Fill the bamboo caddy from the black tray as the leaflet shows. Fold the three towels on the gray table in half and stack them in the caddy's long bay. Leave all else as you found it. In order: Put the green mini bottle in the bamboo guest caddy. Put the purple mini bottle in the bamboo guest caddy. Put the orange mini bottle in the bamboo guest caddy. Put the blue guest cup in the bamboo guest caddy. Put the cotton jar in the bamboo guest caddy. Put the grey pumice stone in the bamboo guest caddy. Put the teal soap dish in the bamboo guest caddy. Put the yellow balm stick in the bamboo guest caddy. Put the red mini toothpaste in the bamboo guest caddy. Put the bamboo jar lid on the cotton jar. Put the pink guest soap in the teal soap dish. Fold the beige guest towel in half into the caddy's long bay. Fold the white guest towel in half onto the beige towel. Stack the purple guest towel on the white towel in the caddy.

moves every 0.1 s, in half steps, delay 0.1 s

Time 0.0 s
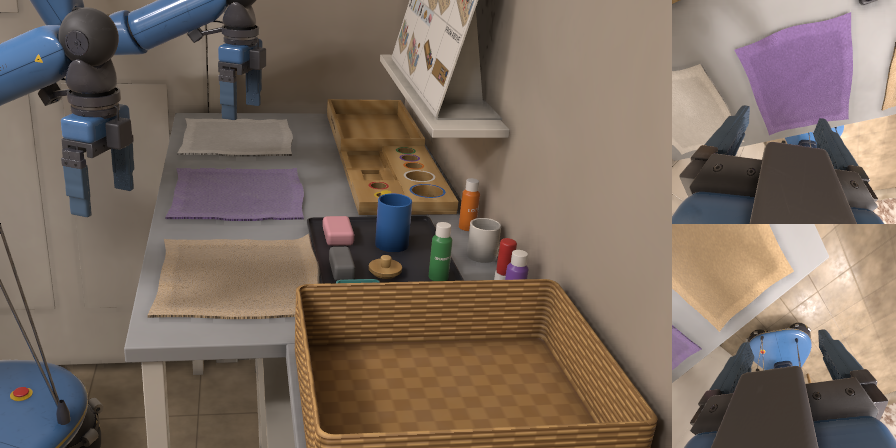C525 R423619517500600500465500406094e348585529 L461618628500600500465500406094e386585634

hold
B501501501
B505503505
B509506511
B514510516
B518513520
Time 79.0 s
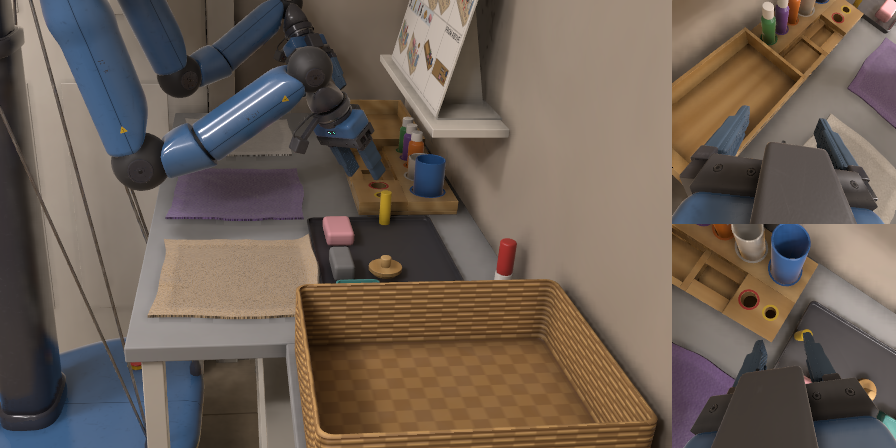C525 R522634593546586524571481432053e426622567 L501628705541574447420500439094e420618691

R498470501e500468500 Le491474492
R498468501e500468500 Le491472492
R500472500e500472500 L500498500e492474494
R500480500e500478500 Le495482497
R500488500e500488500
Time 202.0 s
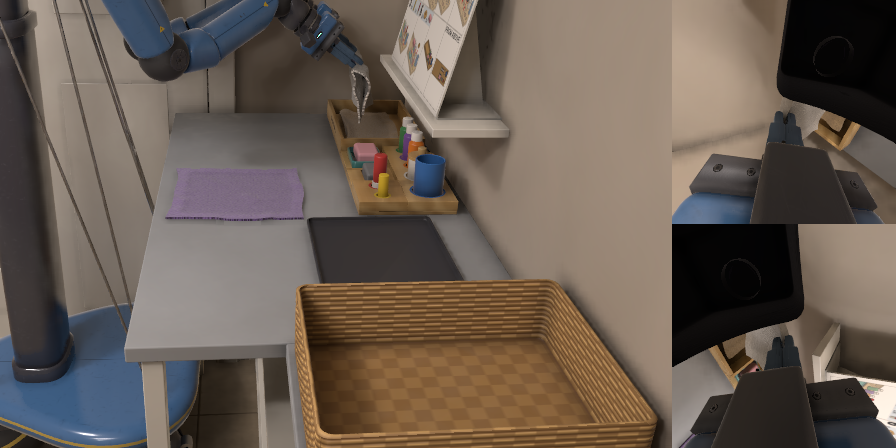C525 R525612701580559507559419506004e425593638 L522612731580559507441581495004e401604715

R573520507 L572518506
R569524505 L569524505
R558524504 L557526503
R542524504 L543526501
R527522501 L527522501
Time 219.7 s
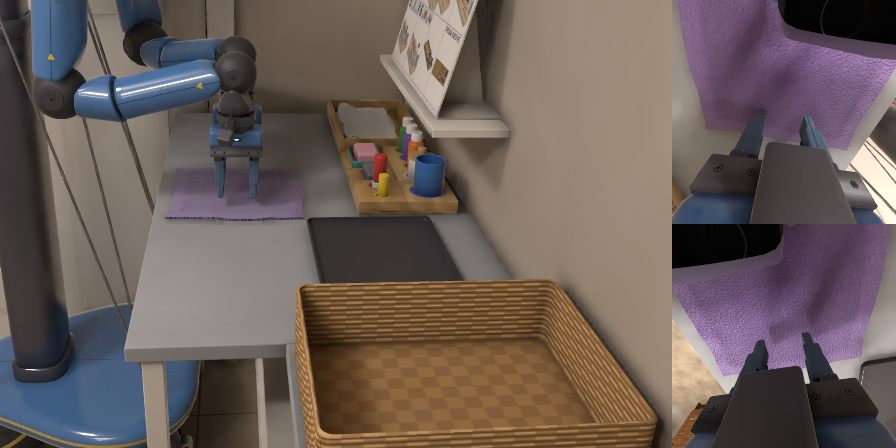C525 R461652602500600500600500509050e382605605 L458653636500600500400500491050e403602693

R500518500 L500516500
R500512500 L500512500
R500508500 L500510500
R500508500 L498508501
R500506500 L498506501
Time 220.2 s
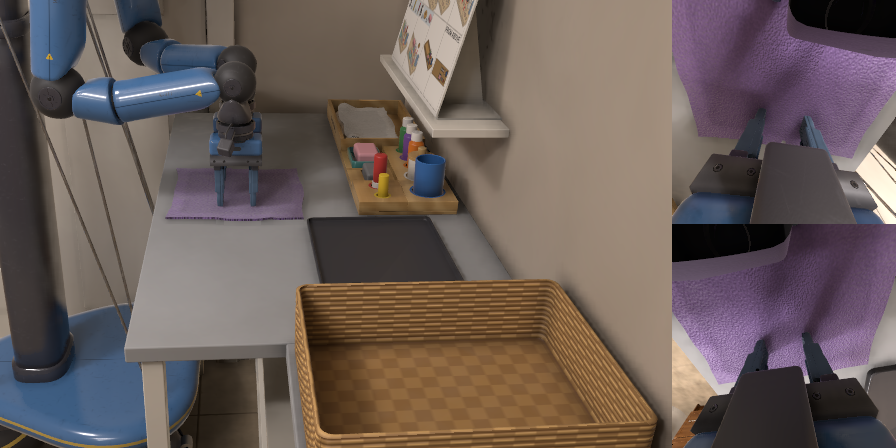C525 R461656602500600500600500509050e382605605 L458656636500600499400500491050e403602694

hold
hold
R500504500501500502495 L498506501501500502495
hold
hold
hold
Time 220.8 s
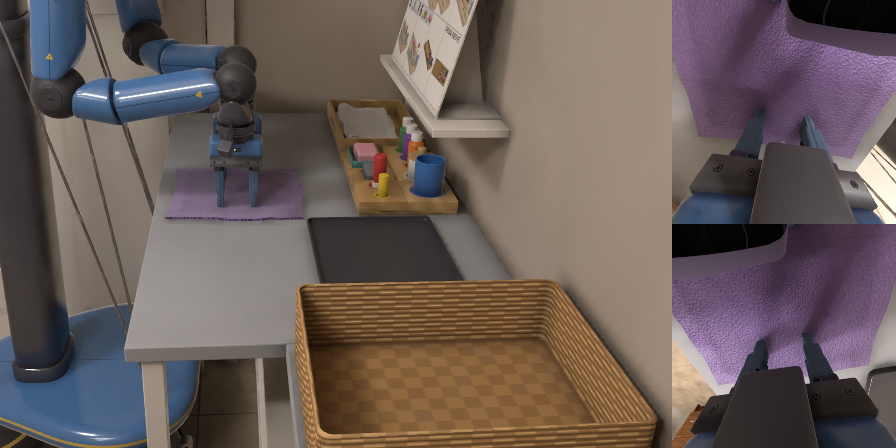C525 R461656602500600500600500509047e382605605 L458656636500600500400500491050e403602693

hold
hold
R500504500500498500495 L500506500500500500495
hold
hold
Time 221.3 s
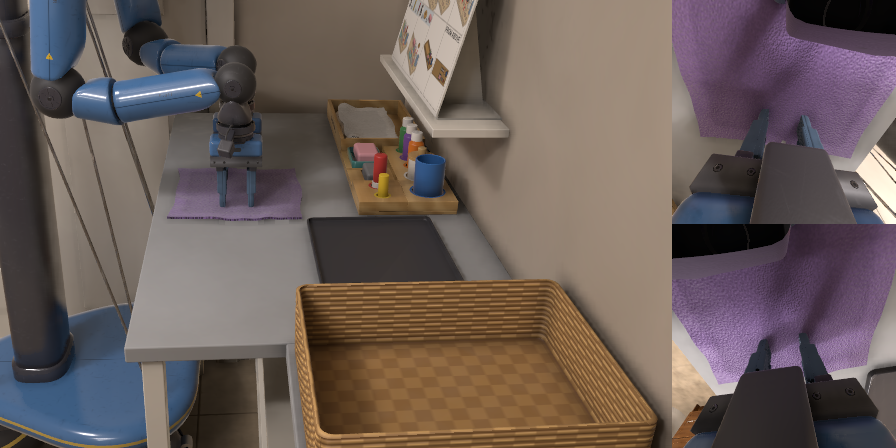C525 R461656603500600500600500509042e382605605 L458656636500600499400500491042e403602693

hold
R500504500498500501494 L500506500501500502494
hold
L498506501500500500500
hold
R500504500500500500495 L500506500500500500495
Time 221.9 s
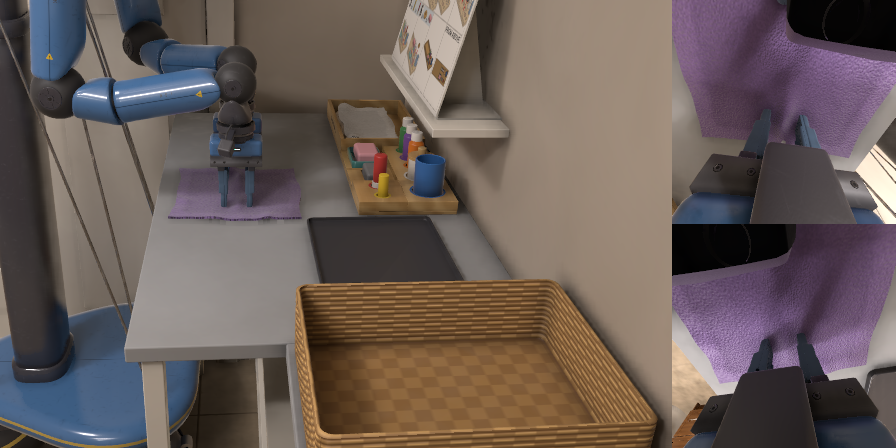C525 R461656603500600499600500509037e382605605 L458656636500600500400500491037e403602693

hold
hold
hold
R500504500501500502495 L500506500500500500494
hold
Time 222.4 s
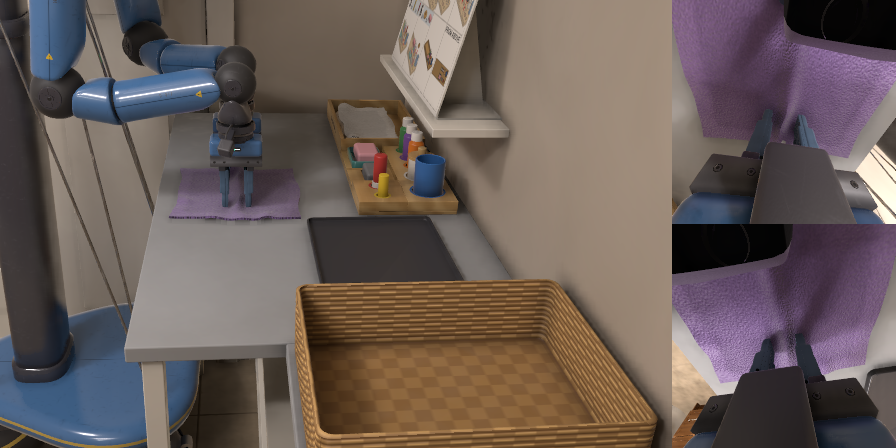C525 R461656603500600499600500509028e382605605 L458656636500600500400500491028e403602693

hold
hold
R500504500500500500495 L500506500501500502495
hold
L501506502500500500500
hold
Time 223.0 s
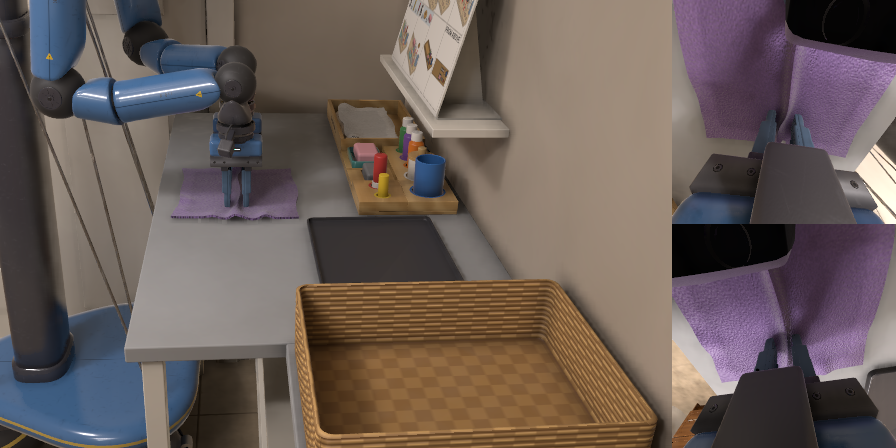C525 R461656603500600500600500509024e382605605 L458656636500600500400500491024e403602693

R500504500500500500494 L498506501500500500494
hold
hold
hold
R500504500501500502495 L500506500500500500495
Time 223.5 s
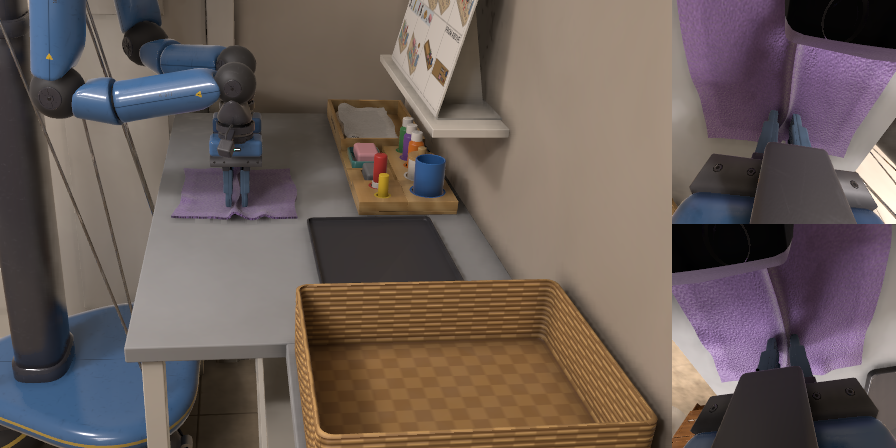C525 R461656603500600500600500509019e382605605 L458656636500600500400500491019e403602693

hold
hold
hold
R500504500500500500495 L501506502501500502495
hold
hold
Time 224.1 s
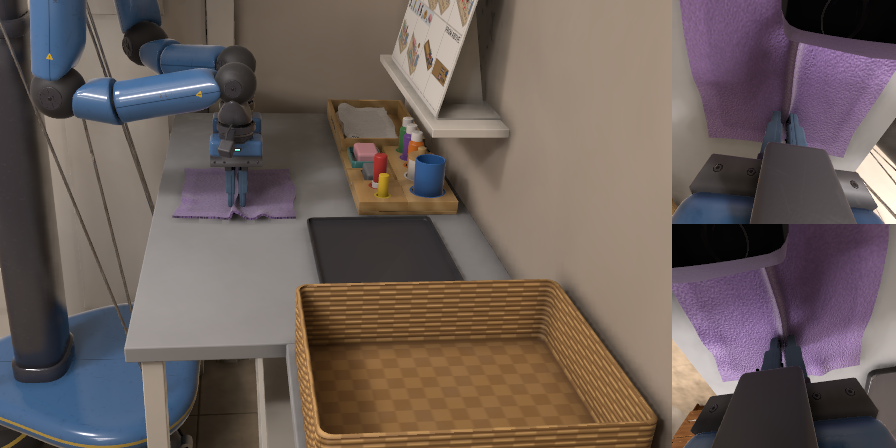C525 R461656603500600500600500509011e382605605 L458656636500600500400500491011e403602693

hold
R500504500500500500497 L498506501500500500497
R500504500500500500497 L498506501500500500497
hold
hold
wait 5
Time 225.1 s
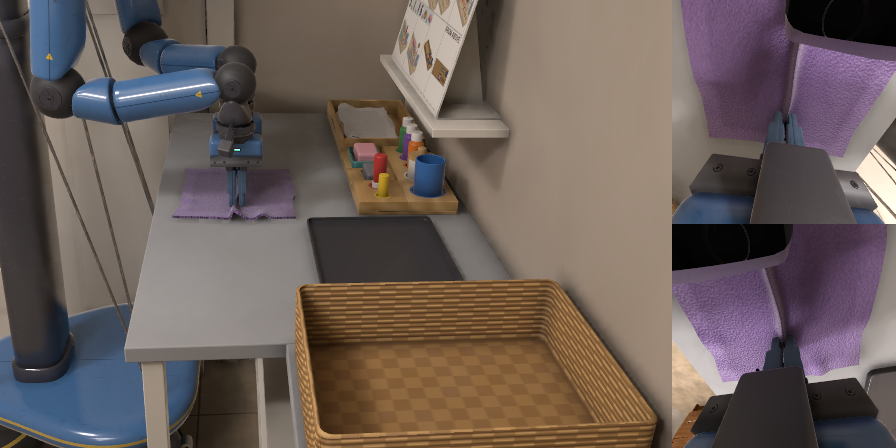C525 R461656603500600500600500509007e382605605 L458656636500600500400500491007e403602693

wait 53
R499490498 L498492501
R499472498 L498476501
R500454500 L500454500
R501438502 L501438502500500497500
R503432503501502492500 L504434505502500490500
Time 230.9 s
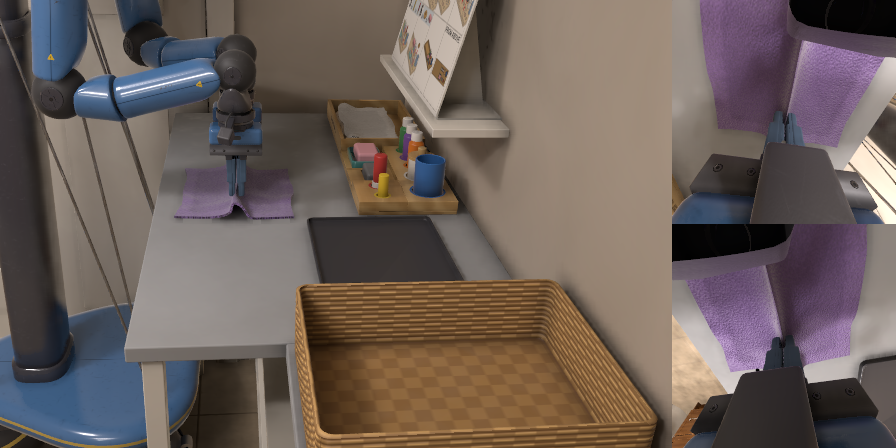C525 R461647603500600500600500509006e383605605 L458647636501600500400501491007e403602693

R508434506502502483500 L508434506503500485500
R513438510502500477500 L513436510503500479500
R519440513501500476500 L517440514502500475500
R524446519502500475500 L522446521502500475500
R527452527502500475500 L527452527502500475495
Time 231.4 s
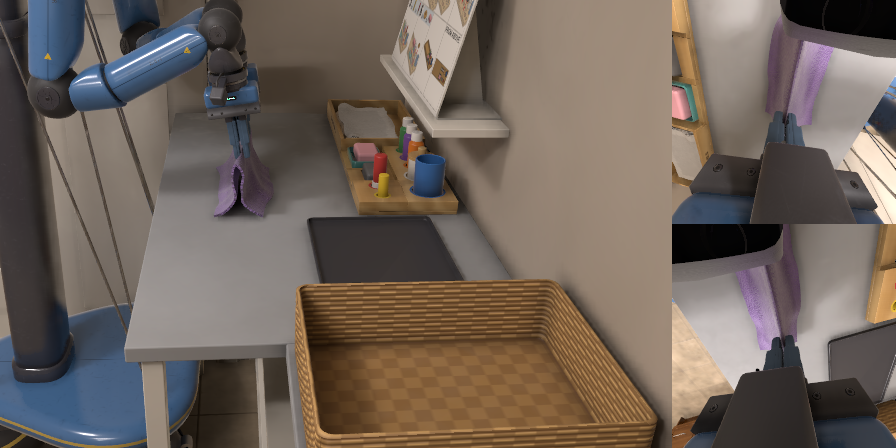C525 R466630606521598502597479509006e380604604 L463630639521598502403521491006e401602694

R529458536502500475500 L529458536502500475500
R530462543502500475500 L530462543502500475500
R526468551502500477500 L526468551504500476500
R522474555502500480500 L521474557503500479500
R516480551502500483495 L518480553502500483500
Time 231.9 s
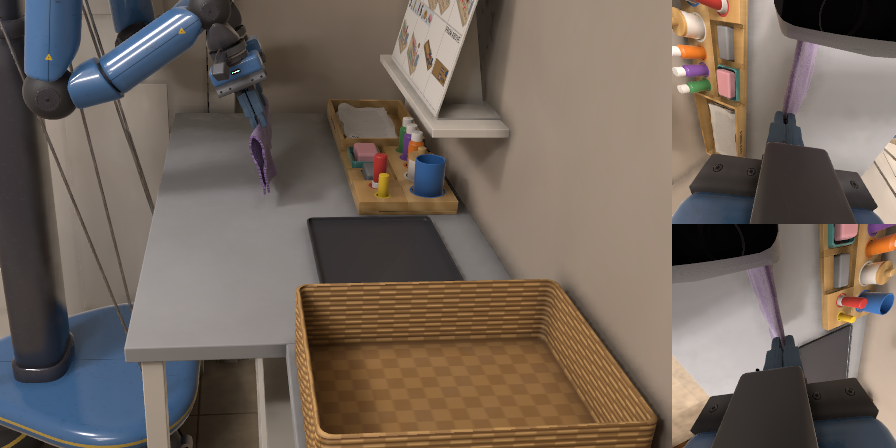C525 R473620618542591504590458508006e380604601 L470620652542591504410542492004e396604700

R513486544501500486500 L513486544501500486500
R508490532502500490500 L508490532501500489500
R505494519501500494500 L505492522502500493500
R503496510
hold
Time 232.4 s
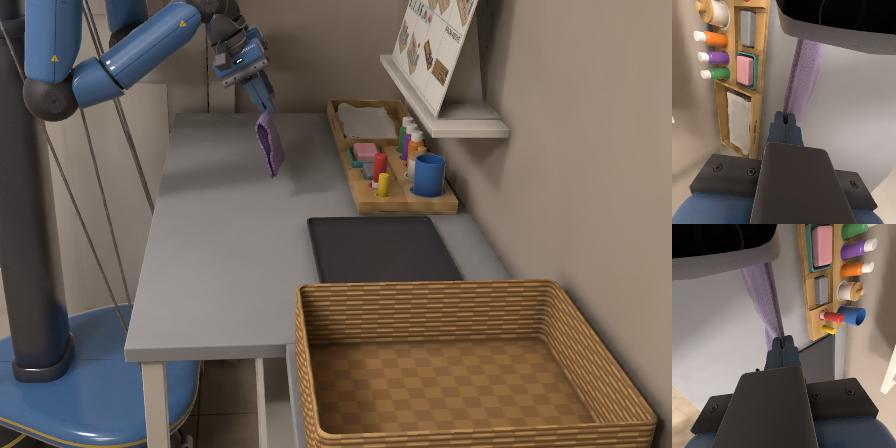C525 R475617626549587504587451507004e381604599 L472617660549587504413549493004e392605705

R502500499502498499500
L500500500
L500500500500500497500
hold
hold
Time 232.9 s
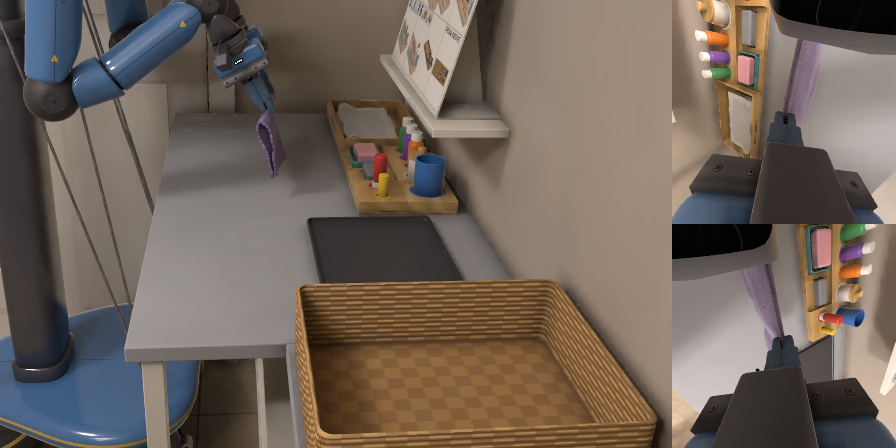C525 R475617626549587505587451508004e381604599 L472618660550587505414550493004e392605705

hold
R499500498499500498500
hold
hold
hold
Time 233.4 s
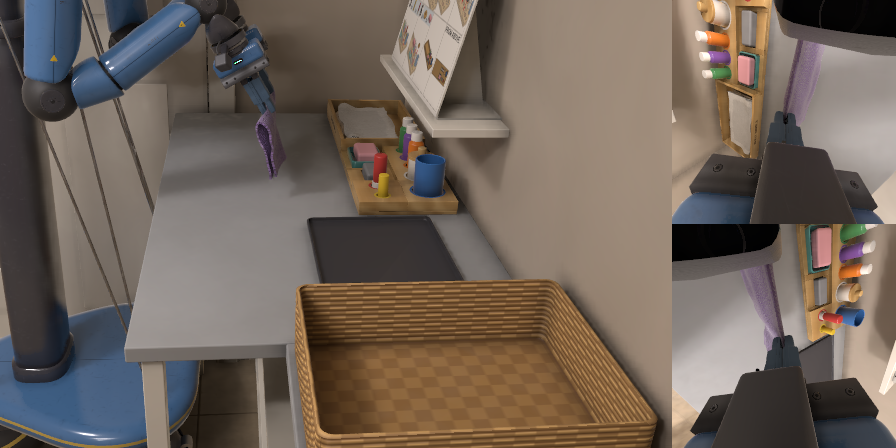C525 R475617626549587505587450508004e380604599 L472618660550587505414550493004e392605705

hold
hold
hold
hold
hold
